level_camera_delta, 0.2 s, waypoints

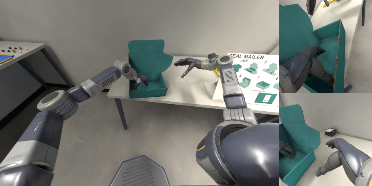R 280 379 559, -71 70 0, -23 -23 94, 96, tips 15 -12 123, 21 106 124, 4 106 125, -13 106 122, -28 105 102. L 10 472 471, 0 100 0, -77 0 -64, 96, tips 15 13 123, 21 -105 125, 4 -107 125, -12 -107 122, -27 -103 103. Base. Camera 1295, 0 75 67, 100 0 0

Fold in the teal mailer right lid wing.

R492501521500500499500t500500500i500500500m500499500r500500500l500500500 L499530501501500500500t500500500i500498499m500500500r499499500l500499499 B500500500
